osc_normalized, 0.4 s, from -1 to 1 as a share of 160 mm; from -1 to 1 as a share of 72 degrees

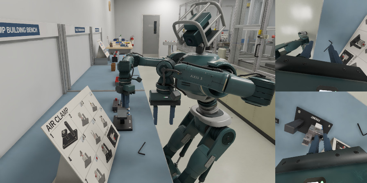R 465 30 130, 0 1 -100, -44 90 1, 15. L 382 358 180, 1 0 -100, 98 -21 1, 50. Base. Camera 661 1001 517, -25 -92 -30, -97 26 0

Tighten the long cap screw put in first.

[0.000, 0.000, 0.000, 0.000, 0.000, 0.002, 0.99, 0.000, 0.000, 0.000, 0.000, 0.000, 0.000, 0.09, 0.000, 0.000, 0.000]
